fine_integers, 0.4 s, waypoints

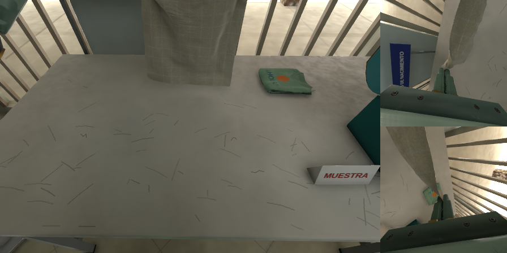R 715 -127 309, 52 -31 -80, 84 0 55, 2. L 714 117 312, 55 0 -83, -83 1 -55, 2. Base. Head 0 50. Camera 215 0 414, 64 0 -77, 0 -100 0
71523,-12656,30902,18525,16925,2476,177,71417,11696,31180,-18806,18997,-5676,192,0,0,0,4,8716

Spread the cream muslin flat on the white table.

71467,-12654,30615,18520,16922,2482,0,71409,11698,30941,-18799,18997,-5679,0,1,17,0,13,8687
